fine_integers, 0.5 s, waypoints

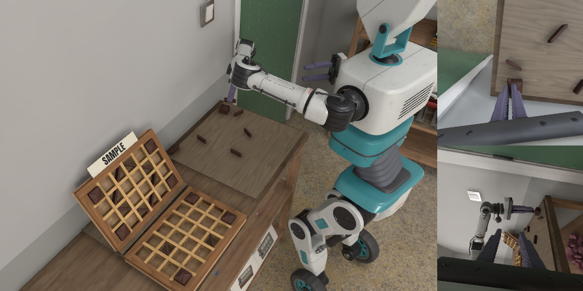R 420 -86 195, 42 91 0, 1 0 -100, 45. L 607 171 82, 17 12 -98, -59 81 0, 8. Base. Camera -425 1073 1070, 57 -46 -68, -63 -78 0
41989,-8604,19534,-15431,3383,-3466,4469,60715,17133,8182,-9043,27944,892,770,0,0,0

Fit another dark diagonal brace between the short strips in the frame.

41989,-8593,19533,-15435,3389,-3478,4469,47791,31505,9067,-11043,27354,1146,0,-1,4,1
